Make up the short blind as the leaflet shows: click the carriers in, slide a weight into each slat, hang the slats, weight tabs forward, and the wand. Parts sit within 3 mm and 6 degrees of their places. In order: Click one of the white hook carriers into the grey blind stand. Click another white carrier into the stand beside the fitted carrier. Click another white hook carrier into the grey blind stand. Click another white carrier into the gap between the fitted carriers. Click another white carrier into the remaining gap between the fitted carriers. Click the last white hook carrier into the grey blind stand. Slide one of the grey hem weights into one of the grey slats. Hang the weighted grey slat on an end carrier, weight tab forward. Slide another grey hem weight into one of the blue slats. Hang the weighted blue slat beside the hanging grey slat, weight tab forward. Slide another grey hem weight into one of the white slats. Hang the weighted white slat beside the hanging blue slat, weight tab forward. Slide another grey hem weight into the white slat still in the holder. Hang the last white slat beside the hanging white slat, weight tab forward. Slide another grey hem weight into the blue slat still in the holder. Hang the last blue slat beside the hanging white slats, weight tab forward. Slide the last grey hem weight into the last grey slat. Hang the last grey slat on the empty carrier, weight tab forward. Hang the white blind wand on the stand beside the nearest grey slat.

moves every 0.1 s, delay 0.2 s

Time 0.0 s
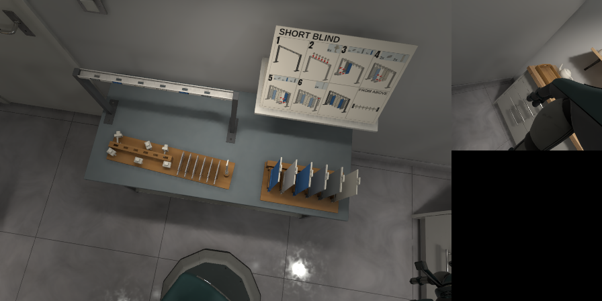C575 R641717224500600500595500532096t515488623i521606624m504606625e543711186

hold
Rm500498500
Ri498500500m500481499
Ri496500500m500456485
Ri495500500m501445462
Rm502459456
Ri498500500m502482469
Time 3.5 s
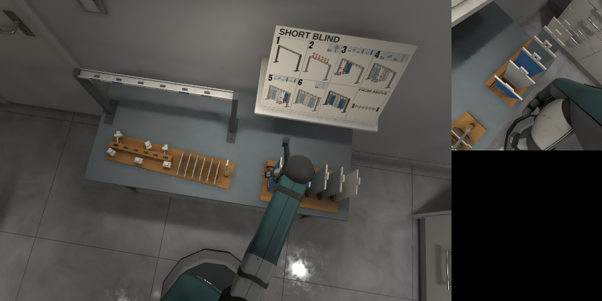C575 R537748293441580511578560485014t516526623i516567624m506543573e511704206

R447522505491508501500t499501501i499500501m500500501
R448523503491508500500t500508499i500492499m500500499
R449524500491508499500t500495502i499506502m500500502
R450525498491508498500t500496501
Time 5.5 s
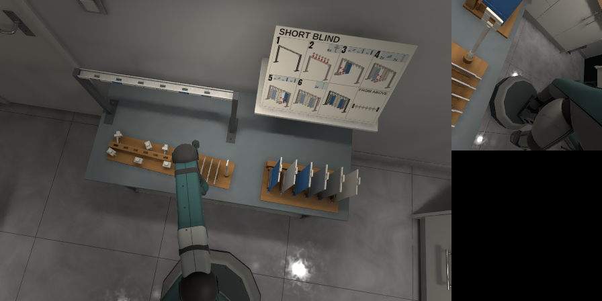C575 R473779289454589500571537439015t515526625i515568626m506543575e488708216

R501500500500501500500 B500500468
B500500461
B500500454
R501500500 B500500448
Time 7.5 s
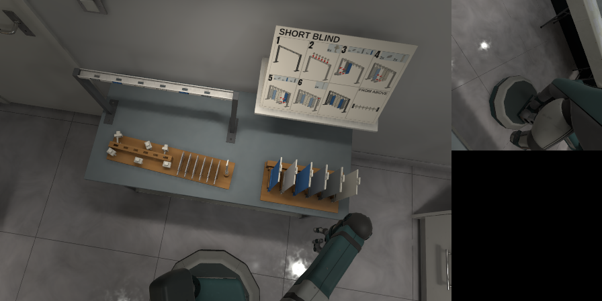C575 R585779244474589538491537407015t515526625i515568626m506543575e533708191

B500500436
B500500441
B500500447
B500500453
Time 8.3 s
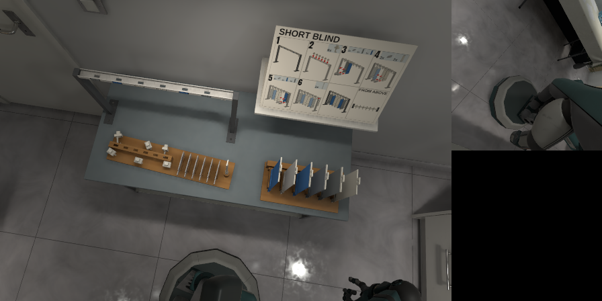C575 R608779206488589544461537416015t515526625i515568626m506543575e542708172

B500500491
B498500497
R499500501 B493500500
B486500501
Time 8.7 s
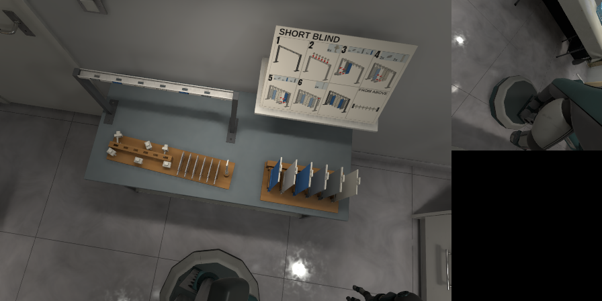C575 R610779201490589545457537418015t515526625i515568626m506543575e542708169

B479500501
B471500500
B464500500
B457500500
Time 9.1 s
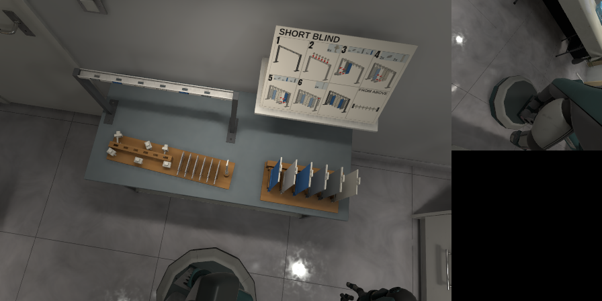C575 R602779205490589545457537417015t515526625i515568626m506543575e534708173

B452500500
B446500500
B442500500
B437500500
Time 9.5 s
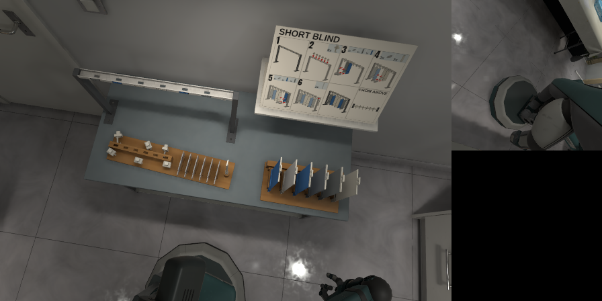C575 R586779212490589545457537417015t515526625i515568626m506543575e521708179

B433500500
B431500500
B429500500
B428500500
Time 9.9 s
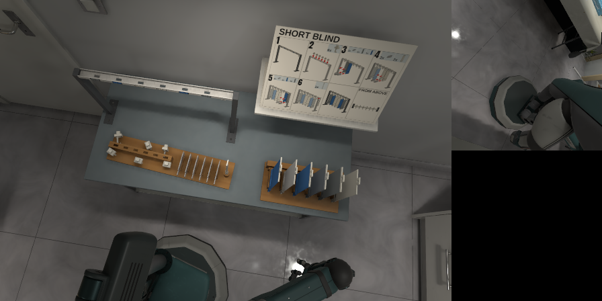C575 R558779225490589545457537417015t515526625i515568626m506543575e490708193

B427500500
B428500500
B428500500
B430500500
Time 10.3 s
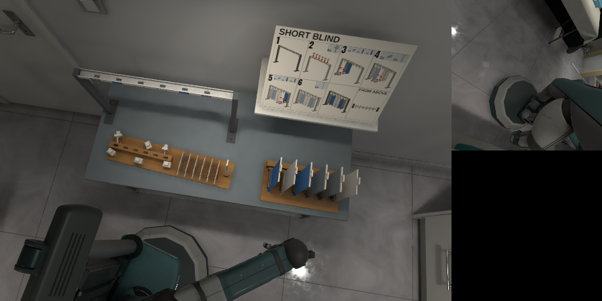C575 R533779236490589545457537417015t515526625i515568626m506543575e469708203

B434500500
B437500500
B440500500
B445500500
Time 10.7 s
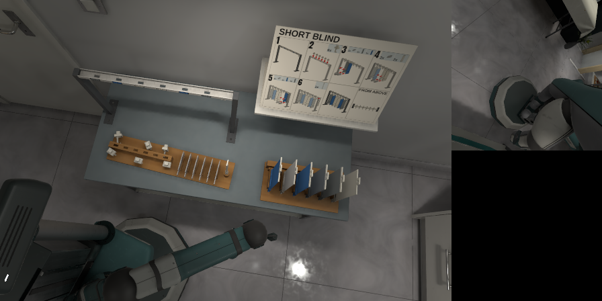C575 R503779249490589545457537417015t515526625i515568626m506543575e435708218

B451500500
B457500500
B462500500
B469500500
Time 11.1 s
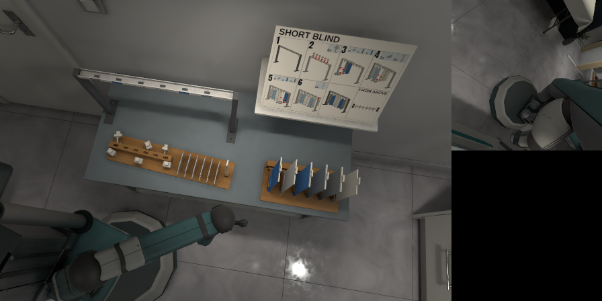C575 R485779257490589545457537417015t515526625i515568626m506543575e420708225

B477500500
B484500500
B492500500
B498500504
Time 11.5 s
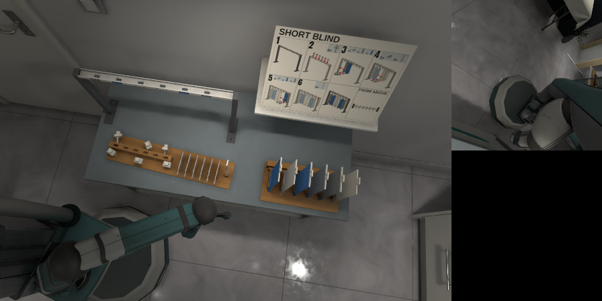C575 R474779262490589545457537417015t515526625i515568626m506543575e407708230

B500500517
B500500536
R499499502500499500500 B500500552
B500500562
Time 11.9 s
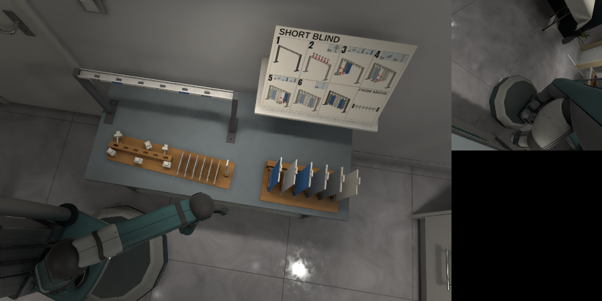C575 R471779266488589545460537416015t515526625i515568626m506543575e405708232

B500500564
R499500500 B500500561
R499500500 B500500549
B500500534
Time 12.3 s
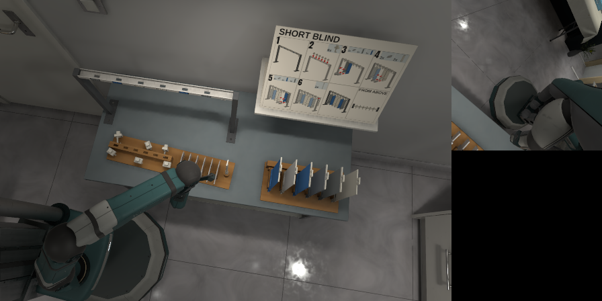C575 R461779288480589542476537410015t515526625i515568626m506543575e402708242

B500500515
R502500498
hold
hold
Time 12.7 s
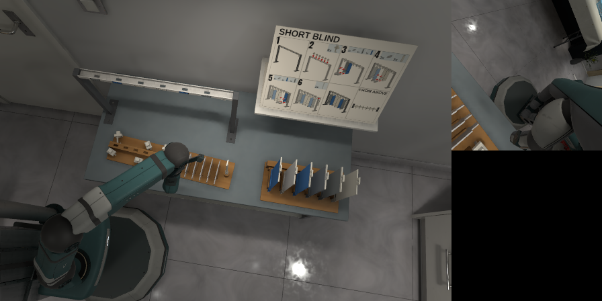C575 R454779298476589540484537408015t515526625i515568626m506543575e399708248

hold
hold
R492504505498501500500
R482508512495502501500
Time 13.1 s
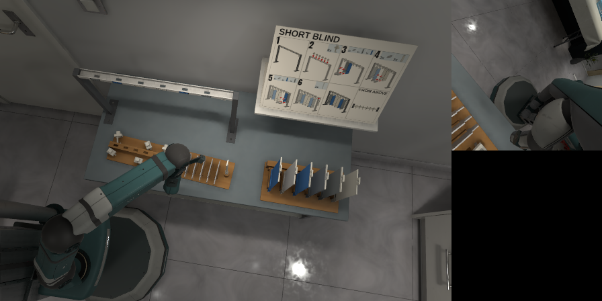C575 R455779297477589540484537409015t515526625i515568626m506543575e399708247

R471513520492503501500
R463517525490504500500
R457520528488504499500
R455521529487504499500
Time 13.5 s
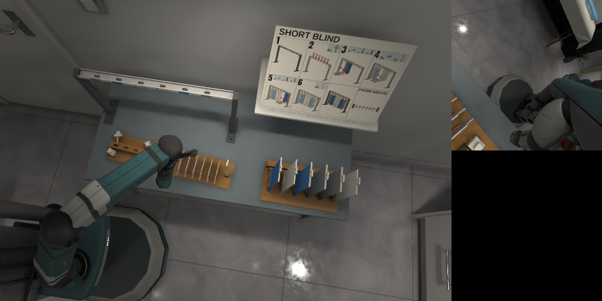C575 R443785305478592531479527406015t515526625i515568626m506543575e397709253

R457521529487503498500
R460520527487502497500
R465517523489502497500
R473514518491502497500
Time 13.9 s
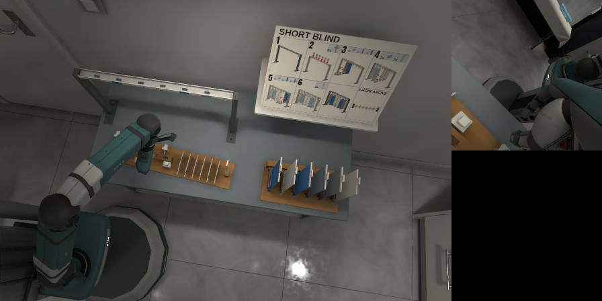C575 R424794317483598513475509404015t515526625i515568626m506543575e392714265

R481510513494501497500
R488507508496500498500
R495503503
R499501500
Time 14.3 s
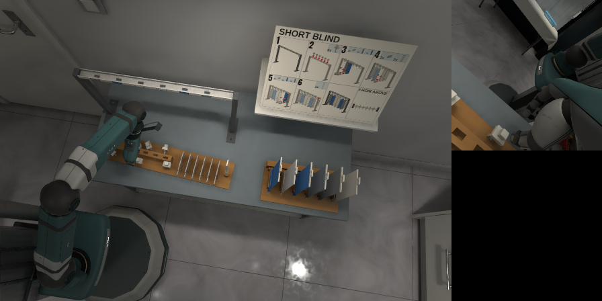C575 R414798322487599504474500403015t515526625i515568626m506543575e389718271

R501500499
hold
hold
hold
R500509500
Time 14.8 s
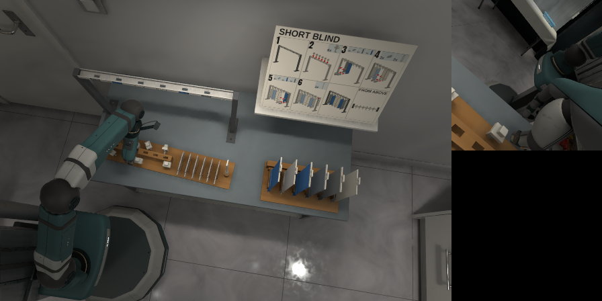C575 R414799323487599503474500403015t515526625i515568626m506543575e388719273

R499518500
R499521500
R499520500
R499516500
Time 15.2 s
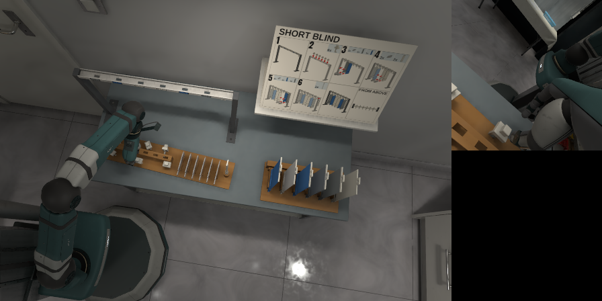C575 R413803323487599503474500403015t515526625i515568626m506543575e389720273

R499513500
R499511500
R499509500
R499505500
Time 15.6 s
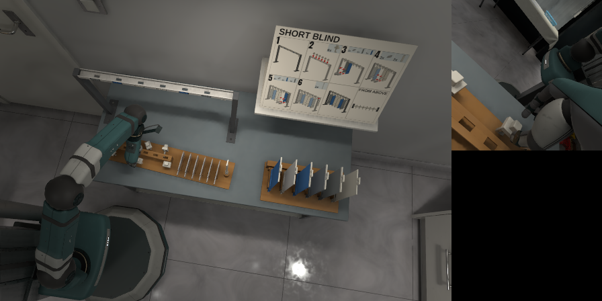C575 R413810323487599503474499403015t515526625i515568626m506543575e389722275

hold
hold
Rt500506500i500494500
hold
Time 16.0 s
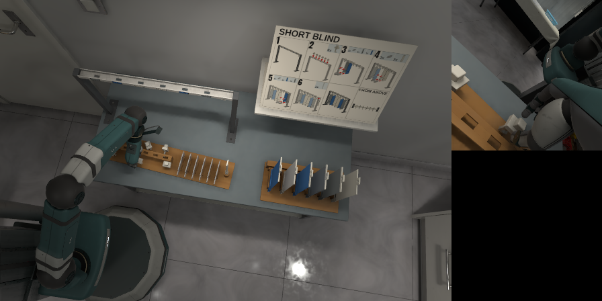C575 R413812323488599503474500403015t515526625i515568626m506543575e390723276

Rt500506500i500493500
Rt500505500i501493500
Rt500505500i501493500
Rt500505500i501493500
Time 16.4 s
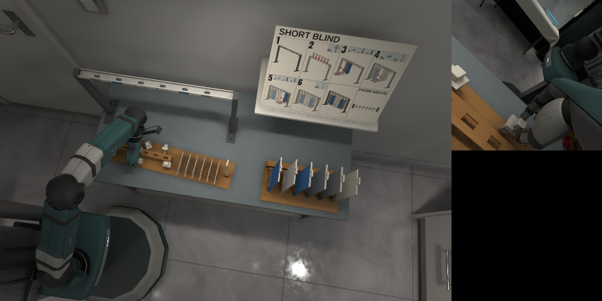C575 R413812323488599503474500403006t515532625i516562626m506543575e390723276

Rt500503499i500495498m500500499
Rt501507497i501492496m500500497
R500497500
R500490500t500510498i501492498m500500497
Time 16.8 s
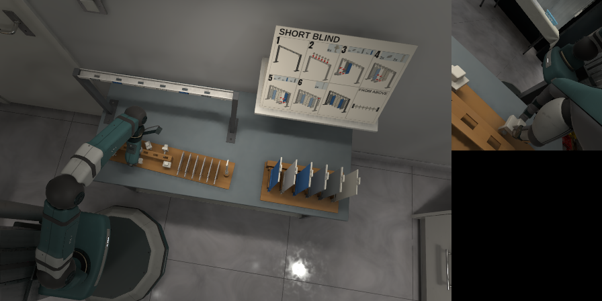C575 R413812323488599503474500403003t515533625i516558626m506543574e390723276

R500483500t500509498m500500497
R500478500
R500473500t501508498i502490497m500500497
R500469499
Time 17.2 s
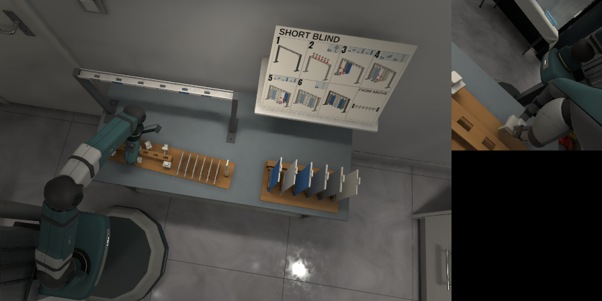C575 R413807323488599503474500403002t515534625i516558626m506543570e389721275

R500470499m500500497
R500476500
R500485500i501491497m500500497
R500494500
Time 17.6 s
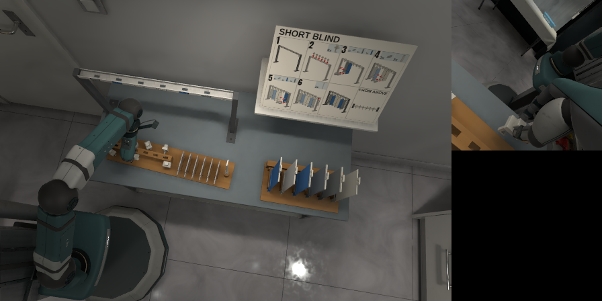C575 R413795323488599503474500403002t515534625i516558626m506544567e388718272

hold
hold
R503495501504496502500
R507489503509491505500
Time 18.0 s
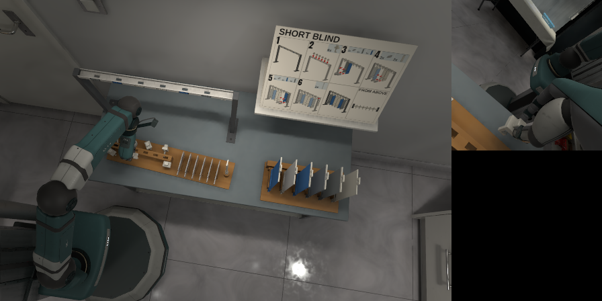C575 R413792323488599503474500403002t515533625i516558626m506544565e387717271

R512482505515484507500
R515477507519479508500
R517473508521475508500
R518472510521472506500
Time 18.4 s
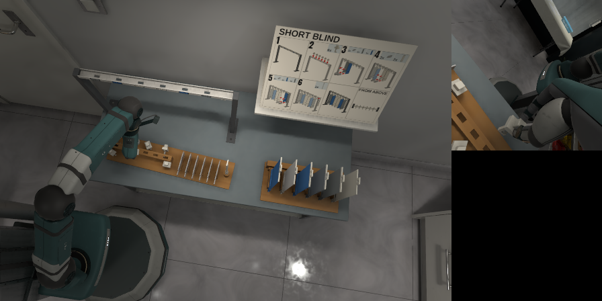C575 R416787325478596516491514401002t515533625i516558626m506544565e388715268

R518471511521471504500
R518471511520469502500
R518471511519468500500
R518471512518467498500
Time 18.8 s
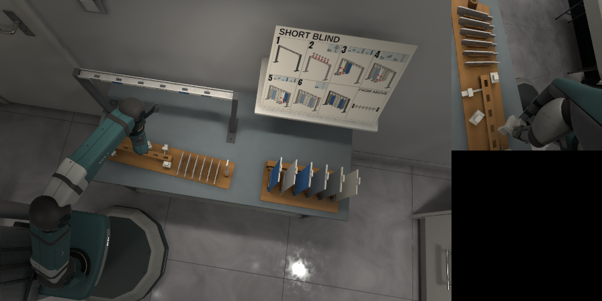C575 R423774330459586531528544414002t515533625i516558626m506544565e388710261

R518471512517467496500
R518471512515466494500
R517470513514465492500
R517470513513465490500t502509498m500501499
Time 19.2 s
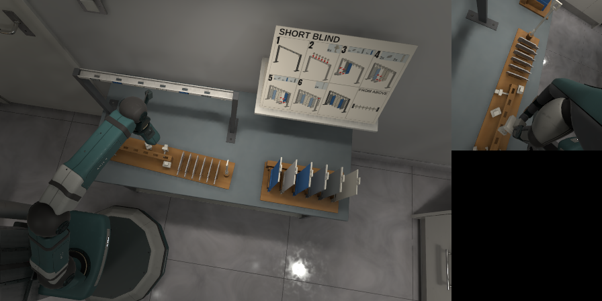C575 R432760336446580527567560457002t515533625i516558626m506544565e389708257

R516470513512465488500
R515470513510464486500
R515469513508464485500
R515469513507465483500
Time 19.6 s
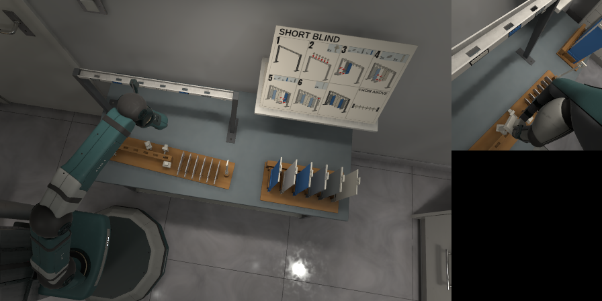C575 R439747341449585513586550508003t516533625i516558626m506545564e391709257

R514470513506465481500
R513470513505466480500
R512471513504467479500
R511473512503470478500
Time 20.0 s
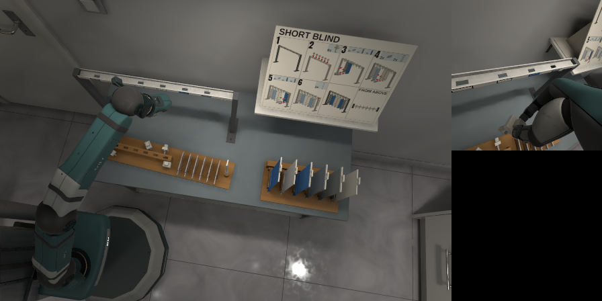C575 R445736345467594501581528551003t516533625i516558626m506545564e392710259

R509476509502475480500
R507481507501480484500
R505487506500485488500
R504491504500490491500
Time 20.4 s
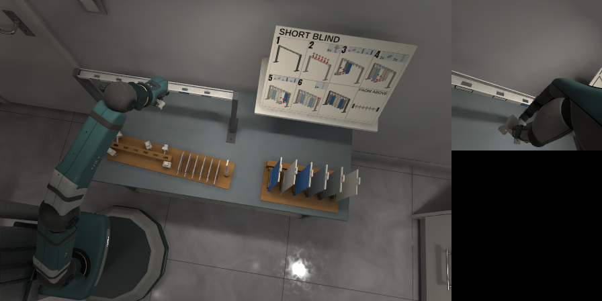C575 R451725350497600497558504581003t516533625i516558626m506545564e393712261

R502495502
hold
R500500500500500500500
hold
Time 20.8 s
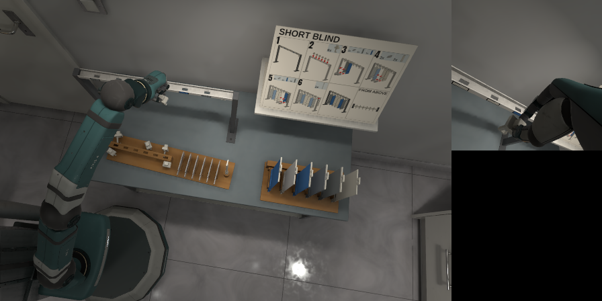C575 R453722352508600497548499588003t516533625i516558626m506545564e394713262

B500500501
B500500510
B500500527
R498500501 B500500545
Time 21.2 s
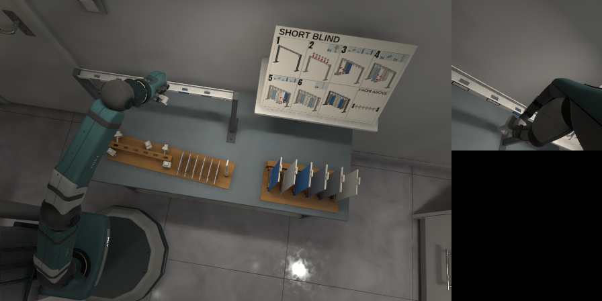C575 R452722352508600497547499588003t516533625i516558626m506545564e393713262

B500500557
R499499500 B500500564
B500500564
R499500500i501492498 B500500558
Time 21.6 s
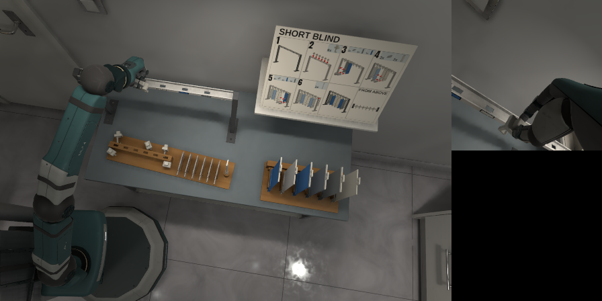C575 R433722365508600498535499594003t516533625i516558626m506545564e388713267

B500500545
R501500499 B500500528
hold
R502499499
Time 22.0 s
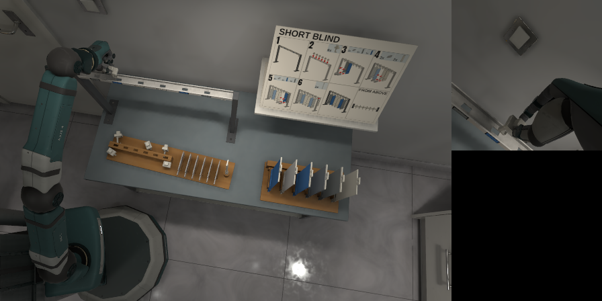C575 R408722377509600500519499598003t516534625i516558627m506545564e379712273

hold
R500500500
hold
hold
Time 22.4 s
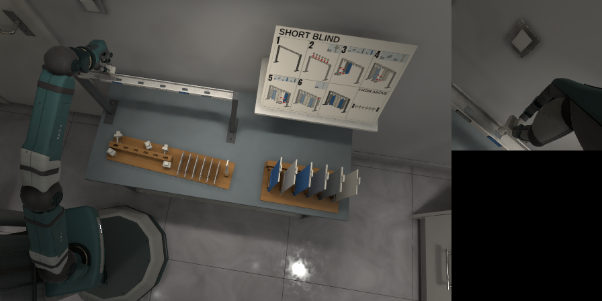C575 R408722377509600500519499598003t516534625i516558627m506545564e379713273

R504503501
R507505502500501500500
R505504502
hold
R500500499
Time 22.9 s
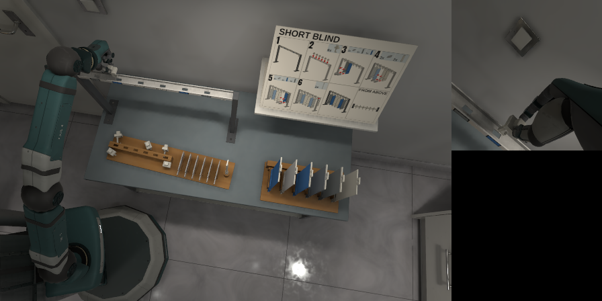C575 R410723377509600499520499598003t516534625i516558627m506545564e379713274

hold
hold
R499503500500497498500
R498507500500495496500
